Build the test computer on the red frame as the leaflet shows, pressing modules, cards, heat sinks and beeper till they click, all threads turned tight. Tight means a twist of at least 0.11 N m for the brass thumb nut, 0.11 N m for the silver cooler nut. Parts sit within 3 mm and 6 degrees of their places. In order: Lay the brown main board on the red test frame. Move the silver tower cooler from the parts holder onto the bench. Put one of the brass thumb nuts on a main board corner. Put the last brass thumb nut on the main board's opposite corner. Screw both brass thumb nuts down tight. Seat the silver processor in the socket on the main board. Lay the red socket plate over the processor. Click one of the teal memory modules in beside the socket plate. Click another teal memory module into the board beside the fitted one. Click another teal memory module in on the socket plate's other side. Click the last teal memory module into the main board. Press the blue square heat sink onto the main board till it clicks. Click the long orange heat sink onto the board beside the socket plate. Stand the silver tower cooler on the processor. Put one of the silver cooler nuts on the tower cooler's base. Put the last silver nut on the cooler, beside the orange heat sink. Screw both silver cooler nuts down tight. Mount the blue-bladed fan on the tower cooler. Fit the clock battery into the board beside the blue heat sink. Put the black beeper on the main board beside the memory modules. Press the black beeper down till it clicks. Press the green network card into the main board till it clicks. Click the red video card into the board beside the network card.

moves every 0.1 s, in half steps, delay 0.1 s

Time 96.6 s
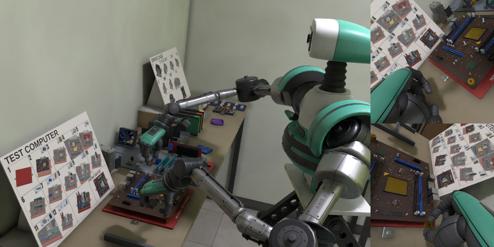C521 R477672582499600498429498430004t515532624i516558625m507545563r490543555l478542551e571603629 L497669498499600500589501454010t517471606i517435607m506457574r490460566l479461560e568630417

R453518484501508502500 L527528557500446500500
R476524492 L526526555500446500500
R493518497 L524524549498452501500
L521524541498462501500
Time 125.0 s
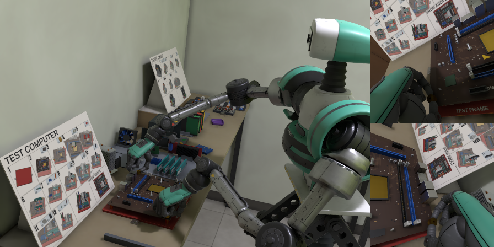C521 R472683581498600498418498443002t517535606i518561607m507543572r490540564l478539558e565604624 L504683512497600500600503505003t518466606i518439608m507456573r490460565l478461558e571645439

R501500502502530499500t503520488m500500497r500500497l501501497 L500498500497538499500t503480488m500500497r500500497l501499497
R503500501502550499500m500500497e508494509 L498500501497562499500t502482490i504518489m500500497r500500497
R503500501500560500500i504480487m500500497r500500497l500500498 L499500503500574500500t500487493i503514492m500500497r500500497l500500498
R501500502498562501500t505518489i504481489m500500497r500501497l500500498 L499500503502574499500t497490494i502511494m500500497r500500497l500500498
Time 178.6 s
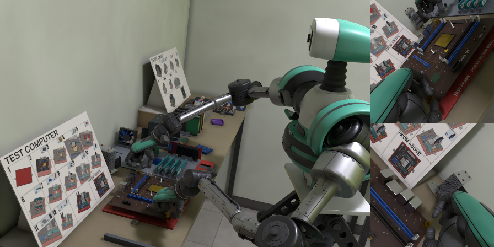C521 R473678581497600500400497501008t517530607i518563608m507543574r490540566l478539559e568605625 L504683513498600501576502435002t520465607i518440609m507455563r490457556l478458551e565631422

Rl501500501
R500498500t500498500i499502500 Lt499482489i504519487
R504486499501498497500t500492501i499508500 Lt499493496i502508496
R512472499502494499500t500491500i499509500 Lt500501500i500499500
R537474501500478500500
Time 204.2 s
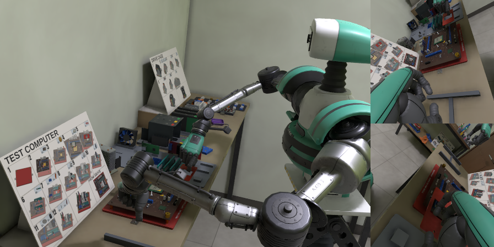C521 R515673576489599501470498404021t517522607i517570608m507545563r490543556l478542551e592595640 L483654469500600499515499401008t518470607i518436608m507456574r490459566l478461560e559611411

R411480437498498501500
R418492447498498501500
R437512461
R461526475
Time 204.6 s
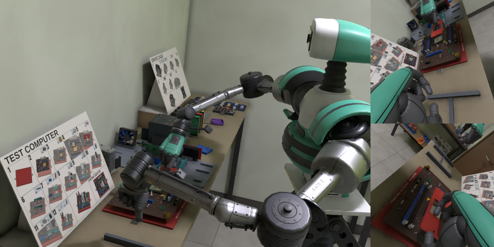C521 R498672564489599500472498404021t517522607i517570608m507545563r490543556l478542551e575600632 L483654469500600499515499401008t518470607i518436608m507456574r490459566l478461560e559611411

R484534491
R497528499
R501514502
hold
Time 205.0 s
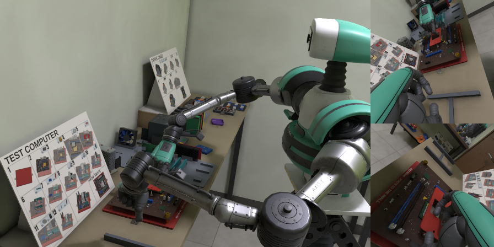C521 R496677563489599500472497404021t517522607i517570608m507545563r490543556l478542551e572603629 L483654469500600499515499401008t518470607i518436608m507456574r490459566l478461560e559611411

hold
hold
R501500502499500498500
R502500503498500494500
R501502502
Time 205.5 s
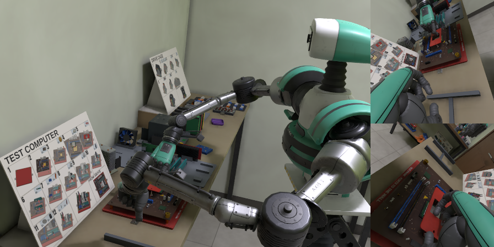C521 R496677563490599500472497404021t517522607i517570608m507545563r490543556l478542551e572603629 L483654469500600499515499401008t518470607i518436608m507456574r490459566l478461560e559611411

R502506499
R502510499
R500510500
R500510500
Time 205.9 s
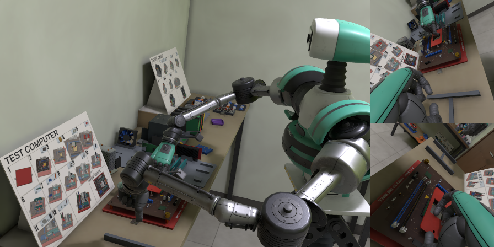C521 R496679563491600500472497404021t517522607i517570608m507545563r490543556l478542551e572604629 L483654469500600499515499401008t518470607i518436608m507456574r490459566l478461560e559611411

R500510500
R500510500
R500510500
R501510502
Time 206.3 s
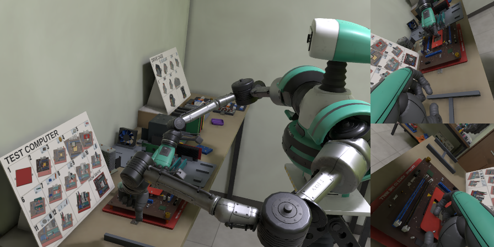C521 R496681563491600500472497404021t517522607i517570608m507545563r490543556l478542551e571605628 L483654469500600499515499401008t518470607i518436608m507456574r490459566l478461560e559611411

hold
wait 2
Rt500502499i501497499
Rt500499500i500500501
Ri500501500
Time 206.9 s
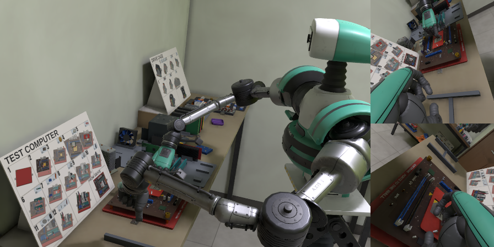C521 R496682564491600500472497404021t517522607i517570608m507545563r490543556l478542551e571605628 L483654469500600499515499401008t518470607i518436608m507456574r490459566l478461560e559611411

Rt500498500i500502500
Rt499497500i499503500
Rt500498500
Ri499503500
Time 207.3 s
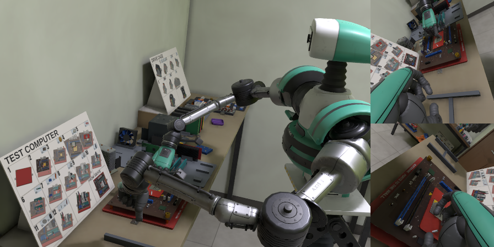C521 R496682564491600500472497404024t517519607i517572608m507545563r490543556l478542551e572605628 L483654469500600499515499401008t518470607i518436608m507456574r490459566l478461560e559611411

hold
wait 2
R500494500
R502482499
R500466500m500499503r500498502l500499502
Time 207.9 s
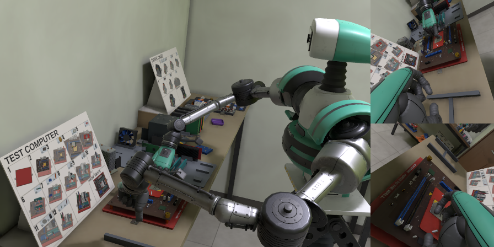C521 R496681564491600500472497404026t517519607i516574608m507545563r490543556l478542551e572605628 L483654469500600499515499401008t518470607i518436608m507456574r490459566l478461560e559611411

R499452498t499501500m500499507r500499504l500499503e501476509
R499458498m500498507r500498507l501498506
R500480500m500500506l501499503
Rm500500505r500500504l500500502
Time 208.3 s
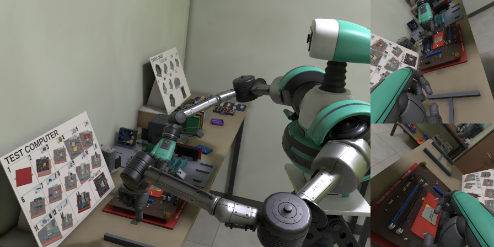C521 R496674563491600500472497404024t516520607i516574608m507543570r490541562l478540556e572601630 L483654469500600499515499401008t518470607i518436608m507456574r490459566l478461560e559611411

R500498500r500500502l500500502
Ri500499500r500500502
Rt500500501i500501502m499500502
Rt501495509i500508511m499502514l500499501
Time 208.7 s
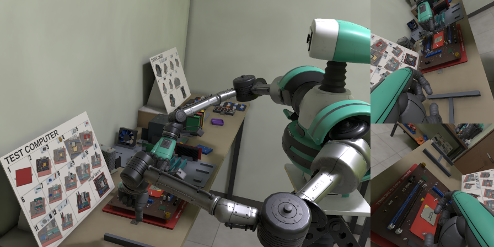C521 R496673564491600500472497404025t516519608i516575610m506543575r490541565l478540558e572601630 L483654469500600499515499401008t518470607i518436608m507456574r490459566l478461560e559611411

Rt503484516i503520516m498512534
Rt499474514i503527512m499542546r500500501
Rt500475507i505521504m501555534r500499501l501500501
Rt499484501i506510500m502548515
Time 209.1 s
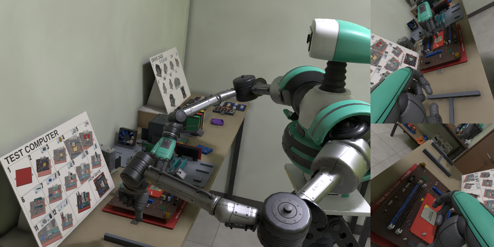C521 R496673564491600500472497404091t517492624i520605624m505589625r490540566l479539559e572601630 L483654469500600499515499401008t518470607i518436608m507456574r490459566l478461560e559611411

Rt499494499m502527502
Rt498498499
Rm500503500
Rt499499500
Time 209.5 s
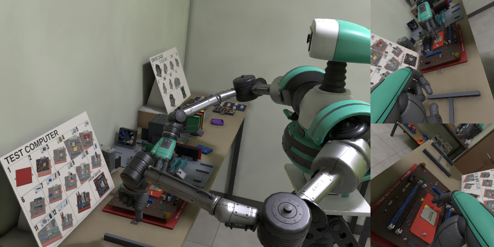C521 R496673563491600500472497404096t515488623i524606624m507606625r490540566l479539559e572601630 L483654469500600499515499401008t518470607i518436608m507456574r490459566l478461560e559611411

hold
hold
R499484503499504498500t500511502i500495501m500495500
R500470507499508498500t500512501i500489501m500489500
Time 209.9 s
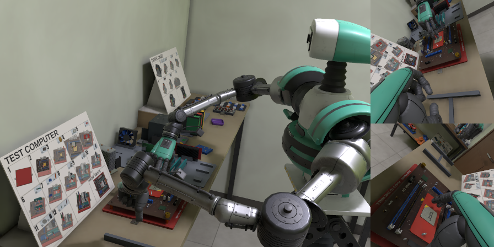C521 R496672564492600499471497404096t515490624i524604625m506605625r490540566l479539559e572601630 L483654469500600499515499401008t518470607i518436608m507456574r490459566l478461560e559611411

R501474519498518501500t500511501i500488501m500488500
R501488530498528501500t500510500i500489500m500488500
R499496534497534499500t500511500i500489500m500488500
R499498534499534498500t500511500i500489500m500488500
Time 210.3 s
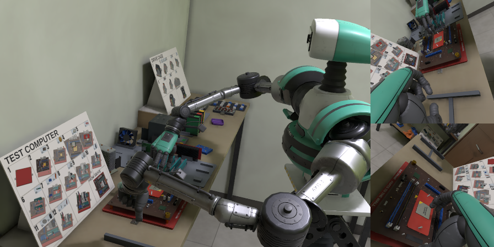C521 R496669570492600500450496413064t515508625i524586626m506587625r490540566l479539559e578598634 L483654469500600499515499401008t518470607i518436608m507456574r490459566l478461560e559611411

R499500534499534498500t500511500i500489500m500488500
R499500534497534499500t500510500i500489500m500488500
R499502534497534499500t500509500i500488500m500488500
R499502534497534499500t500509500i500487500m500488500
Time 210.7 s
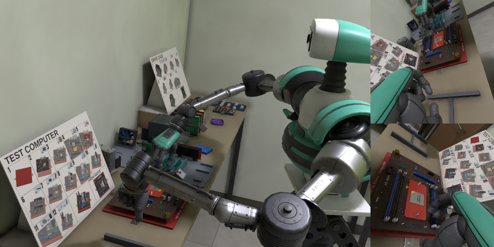C521 R496669578492600500430495429037t515519625i524572626m506572626r490540566l479539559e583596637 L483654469500600499515499401008t518470607i518436608m507456574r490459566l478461560e559611411

R500500536500534500500t500510500i500487500m500488500
R499500534500534500500t500511500i500493500m500494500
R499500534497534499500t500507500
R499500534497534499500t501504499i499496499m500496499r500500499
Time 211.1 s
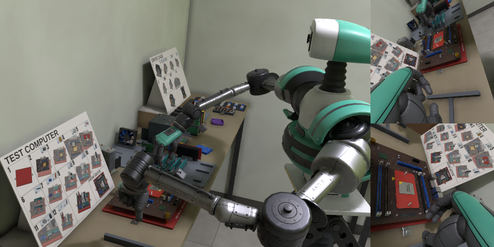C521 R496669586493600501414494449018t515530625i524562626m506563626r490540566l479539559e588595639 L483654469500600499515499401008t518470607i518436608m507456574r490459566l478461560e559611411

R498500536499534498500t500501500i500498500m500497500r500501500
R499500534499536498500t500502499i500498499m500499499
R499502534498536501500t500507498i500497499m500498499r500500499l500500499
R499502534498534501500t500501500i500500499m500499500r500499500l500500501
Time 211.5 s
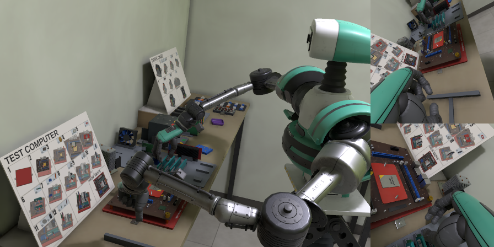C521 R496669592493600502405494470012t515533624i524559625m506561625r490541566l479539559e591595640 L483654469500600499515499401008t518470607i518436608m507456574r490459566l478461560e559611411

R499500534497534499500t500503500i500499500m500498500r500500499l500500499e507492503
R499500534499534498500t501506499i499498500m500497499r500500497l500500497
R498500536499534498500t500499501i500502501m500501501r500500501l500500501
R500502536499534498500m500502501l500500502
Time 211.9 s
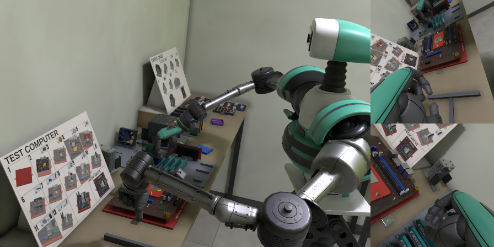C521 R495670601495600501400495499008t515536624i523559625m506559625r490540565l479539559e592594640 L483654469500600499515499401008t518470607i518436608m507456574r490459566l478461560e559611411

R499500534500534500500r500500502l500500502
R499500534498534501500t500498500
R499504534497534499500
R498508533499532498500
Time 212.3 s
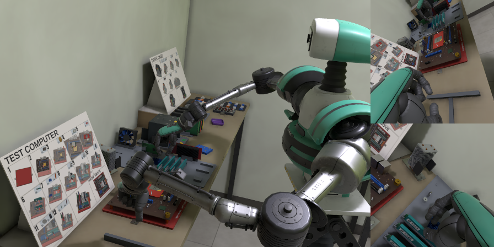C521 R495670608495600501402495521013t515533624i524561625m506560625r490540566l478539560e593594640 L483654469500600499515499401008t518470607i518436608m507456574r490459566l478461560e559611411

R499516523500524500500
R499522513500514500500
R502516506
hold
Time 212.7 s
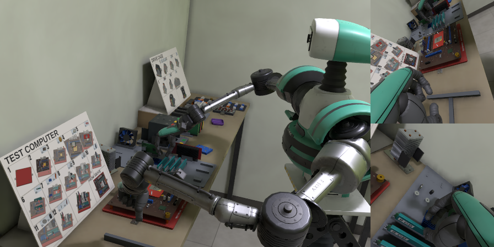C521 R495674611495600502406495533013t515533624i524561625m506560625r490540566l478539560e592596640 L483654469500600499515499401008t518470607i518436608m507456574r490459566l478461560e559611411

hold
hold
R499514498
R498528497
R499528498
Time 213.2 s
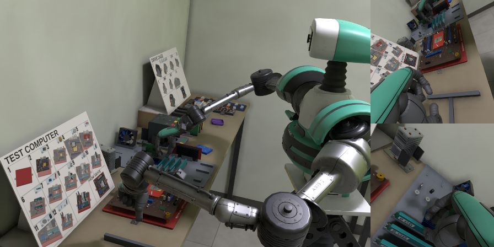C521 R495677611495600502406495533013t515533624i524561625m506560625r490540566l478539560e591597639 L483654469500600499515499401008t518470607i518436608m507456574r490459566l478461560e559611411

R499522498
R500518500
R500512500
R500506500
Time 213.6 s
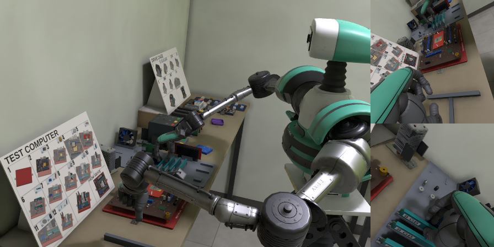C521 R495681611495600502406495533013t515533624i524561625m506560625r490540566l478539560e590598639 L483654469500600499515499401008t518470607i518436608m507456574r490459566l478461560e559611411

hold
hold
hold
Rt500505500i500495500m500495500
hold
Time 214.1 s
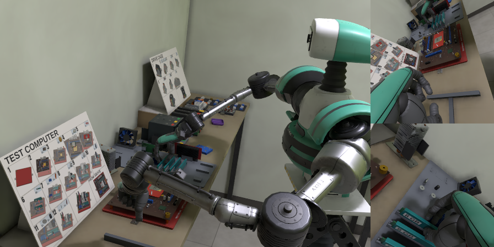C521 R495681611495600502406495533011t515534624i524560626m506559626r490540566l478539560e589598639 L483654469500600499515499401008t518470607i518436608m507456574r490459566l478461560e559611411

Rt500505500i500494500m500494500
Rt500504500i500494500m500494500
Rt500499500i500494500m500499500
Rt501509497i499496498m500496497r500500499l501500499
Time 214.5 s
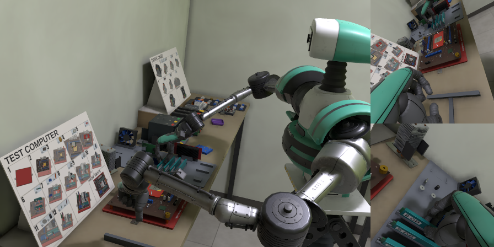C521 R495681611495600502406495533003t515536625i524554626m506554626r490540566l478539560e589598639 L483654469500600499515499401008t518470607i518436608m507456574r490459566l478461560e559611411

Rt502520492i498493496m499492495r500500497l501500497
Rt503528488i497490494m499489494
R500496500t503526489r500500497l501500497
R500492500i497488495m499488494r500500497l501500498
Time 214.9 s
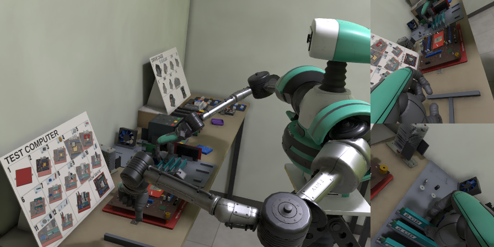C521 R495681611496600502406495533000t515539624i524554625m506554625r490540563l479539557e589598639 L483654469500600499515499401008t518470607i518436608m507456574r490459566l478461560e559611411

R500486500r500500497l500500498
R500482500r500500497l500500498
R501478502
R501470502r500501497l500501498
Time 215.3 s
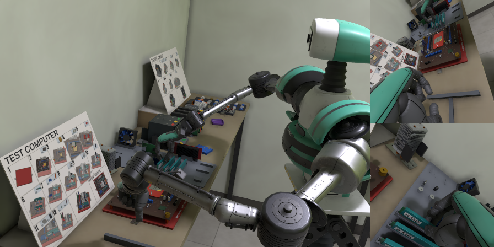C521 R495678611495600502406495533000t515539624i524554625m507554625r490540560l479539554e590597639 L483654469500600499515499401008t518470607i518436608m507456574r490459566l478461560e559611411

R500472500
hold
R502498499r499501499l500501499
hold
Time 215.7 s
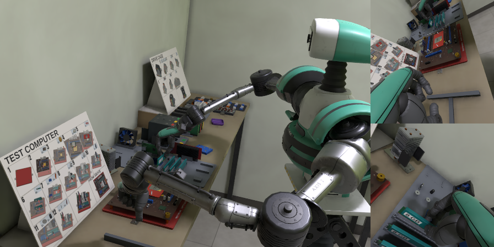C521 R495674611495600502406495533000t515539624i524554625m507554625r490541557l479541552e591596640 L483654469500600499515499401008t518470607i518436608m507456574r490459566l478461560e559611411

hold
Rr500501499l501498501
hold
Rl501498502
Rl502499502
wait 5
R500482500
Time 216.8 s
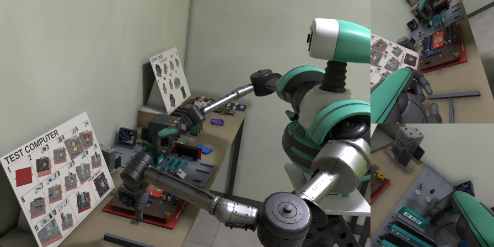C521 R495674611496600502406495533000t515539624i524554625m507554625r490542557l480538554e591596640 L483654469500600499515499401008t518470607i518436608m507456574r490459566l478461560e559611411

R498464497
R491454477501500502500
R483454454
R473470424503498501500e449508482
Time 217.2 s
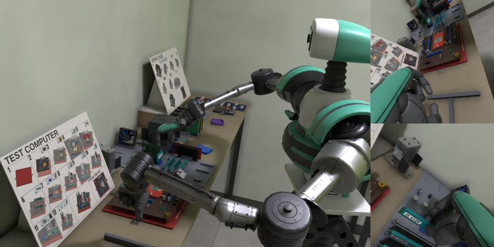C521 R492665604495600502406494533000t515539624i524554625m507554625r490542557l480538554e590595639 L484654469500600499515499401008t518470607i518436608m507456574r490459566l478461560e559611411

R462488402504498502500e428516469
R458498393504498502500
R458498393504498502500
R460500392504498502500
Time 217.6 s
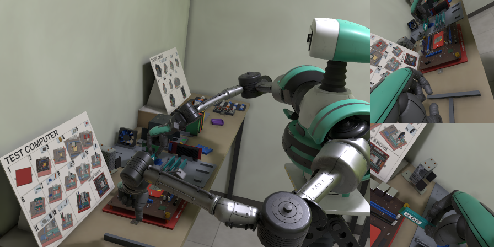C521 R484664584493600505405492531000t515539624i524554625m507554625r490542557l480538554e574600631 L483654469500600499515499401008t518470607i518436608m507456574r490459566l478461560e559610411

R462498395502498503500e423520436
R467502409502498503500
R472506427
R483516454
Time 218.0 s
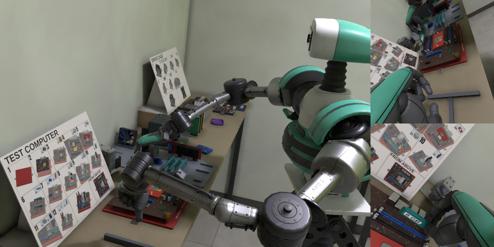C521 R476665563492599507405490530000t515539624i524554625m507554625r490542557l480538554e560604618 L483654469500600499515499401008t518470607i518436608m507456574r490459566l478461560e559611411

R493520476
R499514491501500502500
hold
R501500502
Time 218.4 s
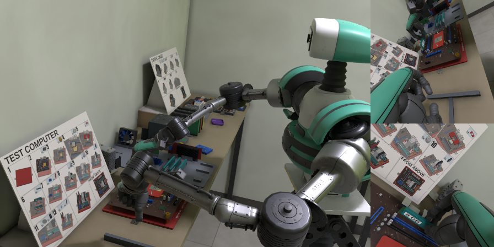C521 R476668561491599507405489530000t515539624i524554625m507554625r490542557l480538554e558606615 L483654469500600499515499401008t518470607i518436608m507456574r490459566l478461560e559611411

hold
hold
R498502501498498497500
R498506501497496492500
R500508500497498492500
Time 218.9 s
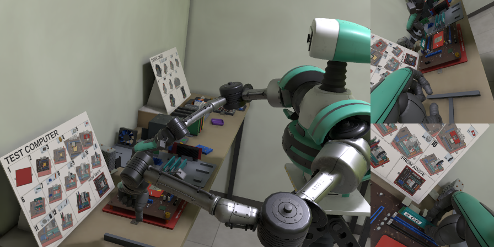C521 R476669561495600506404493528000t515539624i524554625m507554625r490542557l480538554e558606615 L483654469500600499515499401008t518470607i518436608m507456574r490459566l478461560e559611411

R502508499
R502506499500500500500
hold
R500500500
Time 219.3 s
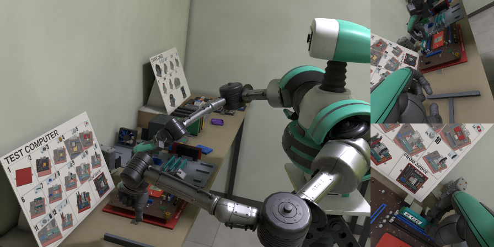C521 R476670561495600505404494528000t515539624i524554625m507554625r490542557l480538554e558607615 L483654469500600499515499401008t518470607i518436608m507456574r490459566l478461560e559611411

R498502501
R498506501
R500508500
R503508501
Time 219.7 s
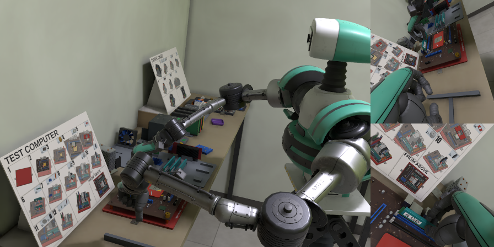C521 R476671561495600505404494528000t515539624i524554625m507554625r490542557l480538554e558607615 L483654469500600499515499401008t518470607i518436608m507456574r490459566l478461560e559611411

R503510501
R501512502
R501514502
hold
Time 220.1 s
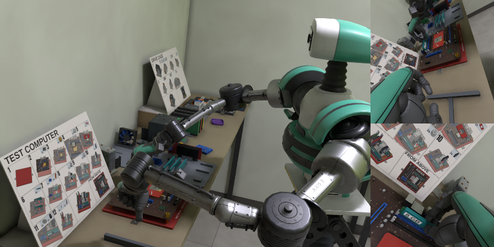C521 R476673561495600505404494528000t515539624i524554625m507554625r490542557l480538554e558608614 L484654469500600499515499401008t518470607i518436608m507456574r490459566l478461560e559611411

hold
hold
hold
R503508501
